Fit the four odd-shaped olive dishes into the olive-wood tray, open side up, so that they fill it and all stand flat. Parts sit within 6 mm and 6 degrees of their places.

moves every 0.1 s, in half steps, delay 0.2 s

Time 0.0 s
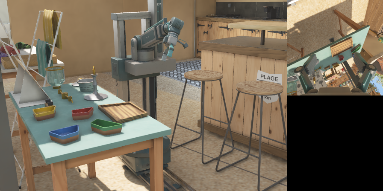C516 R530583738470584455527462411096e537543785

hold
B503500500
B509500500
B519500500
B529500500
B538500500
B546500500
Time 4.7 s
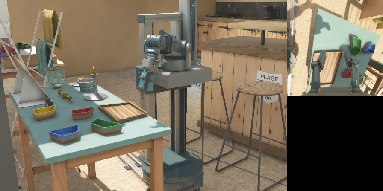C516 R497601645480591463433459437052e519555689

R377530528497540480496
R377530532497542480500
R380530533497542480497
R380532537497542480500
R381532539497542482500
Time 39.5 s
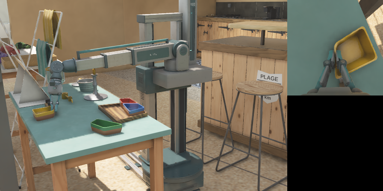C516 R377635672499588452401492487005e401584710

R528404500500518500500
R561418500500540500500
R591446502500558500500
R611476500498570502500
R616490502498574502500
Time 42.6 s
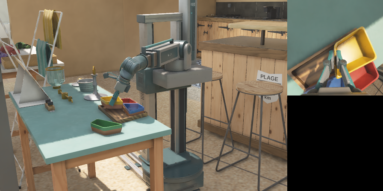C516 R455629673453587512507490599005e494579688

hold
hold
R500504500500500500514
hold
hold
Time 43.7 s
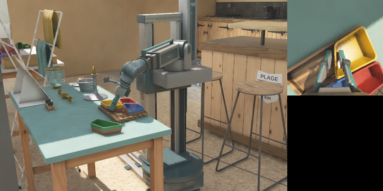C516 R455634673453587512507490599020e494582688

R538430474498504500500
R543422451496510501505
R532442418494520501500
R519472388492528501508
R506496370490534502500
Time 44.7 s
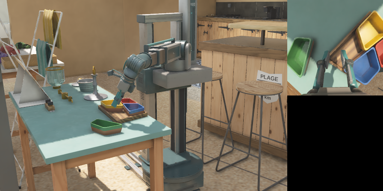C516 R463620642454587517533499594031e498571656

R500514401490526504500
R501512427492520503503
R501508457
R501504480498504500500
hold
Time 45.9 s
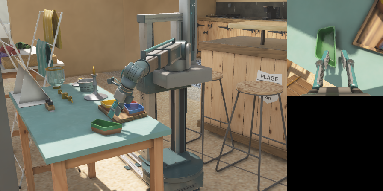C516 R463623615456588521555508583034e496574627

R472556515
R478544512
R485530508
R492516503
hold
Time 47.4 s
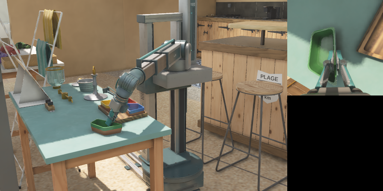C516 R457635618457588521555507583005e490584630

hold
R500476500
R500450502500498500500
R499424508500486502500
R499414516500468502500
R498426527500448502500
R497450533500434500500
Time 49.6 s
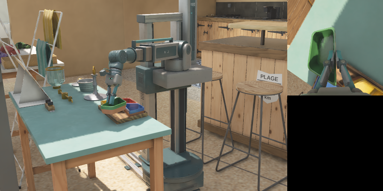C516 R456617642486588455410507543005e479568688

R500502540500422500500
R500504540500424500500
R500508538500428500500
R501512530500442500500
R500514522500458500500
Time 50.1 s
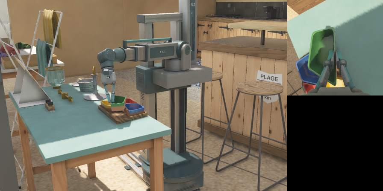C516 R456617651513588454401507485005e466569695

R500510512500476500500
hold
R500500502
hold
hold
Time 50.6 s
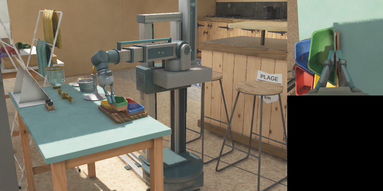C516 R456620656526588460411507456005e459571695

hold
R498512500501500496500
R496528501503498493500
R496544501
R498554500
R500552500
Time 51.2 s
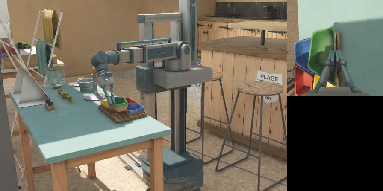C516 R456622656528588461411508455005e458573695

R500546500
R500530500
R500516500
R500506500
hold
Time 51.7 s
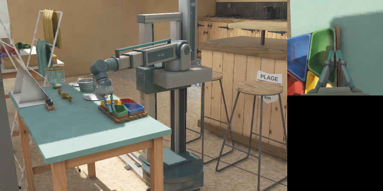C516 R456633656529588462411510455005e457582695

hold
R500504500500500500514
hold
hold
hold
hold
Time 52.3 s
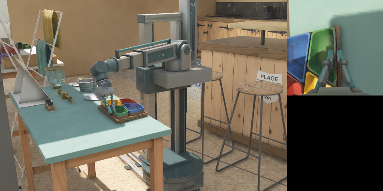C516 R456634656529588462411510455014e457582695

hold
R497488505
R490468514
R480442525500500500518
R471418537
R468404543500500500540
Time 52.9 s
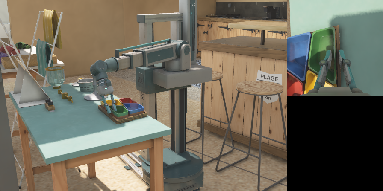C516 R455632656529588462411510455020e457581695

R469400545
R472412539500500500531
R476430530
R485454519
hold
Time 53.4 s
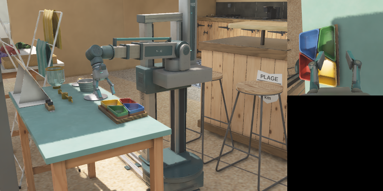C516 R449612665529588462411509455067e452564703

hold
hold
R500500500
hold
hold
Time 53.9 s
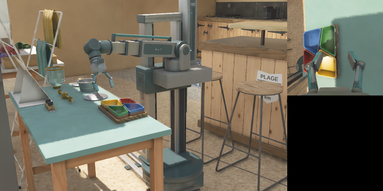C516 R447606668529588462411509455070e450559705

hold
hold
hold
hold
hold
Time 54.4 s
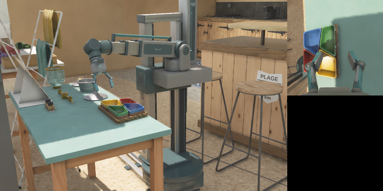C516 R447606668529588462411509455070e450559705

done
